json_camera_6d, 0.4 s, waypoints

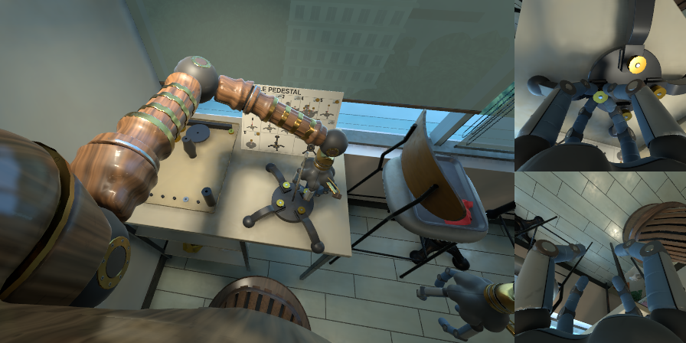R 557 394 659, 0 55 84, -95 -26 17, 80, tips 0 -50 179, 50 0 179, 0 50 179, -50 0 179. L 199 79 876, -9 58 81, -34 75 -57, 20, tips 0 20 178, 20 0 178, 0 -20 177, -20 1 178. Base. Camera 1702, 0 -55 -84
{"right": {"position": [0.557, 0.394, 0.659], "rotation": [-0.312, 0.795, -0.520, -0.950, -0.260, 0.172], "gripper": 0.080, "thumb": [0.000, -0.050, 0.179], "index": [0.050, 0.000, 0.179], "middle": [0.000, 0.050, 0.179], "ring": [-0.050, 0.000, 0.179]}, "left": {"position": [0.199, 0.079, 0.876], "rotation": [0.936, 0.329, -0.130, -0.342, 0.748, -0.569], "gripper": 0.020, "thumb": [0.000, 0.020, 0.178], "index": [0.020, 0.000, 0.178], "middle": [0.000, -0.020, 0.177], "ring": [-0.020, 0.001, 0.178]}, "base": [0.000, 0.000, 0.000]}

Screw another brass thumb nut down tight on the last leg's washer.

{"right": {"position": [0.558, 0.394, 0.659], "rotation": [-0.312, 0.795, -0.520, -0.950, -0.260, 0.172], "gripper": 0.079, "thumb": [0.000, -0.050, 0.179], "index": [0.050, 0.000, 0.179], "middle": [0.000, 0.050, 0.179], "ring": [-0.050, 0.000, 0.179]}, "left": {"position": [0.200, 0.078, 0.876], "rotation": [0.935, 0.329, -0.130, -0.342, 0.748, -0.569], "gripper": 0.006, "thumb": [0.000, -0.001, 0.165], "index": [-0.009, 0.001, 0.159], "middle": [0.001, 0.008, 0.159], "ring": [0.010, -0.001, 0.158]}, "base": [0.000, 0.000, 0.000]}
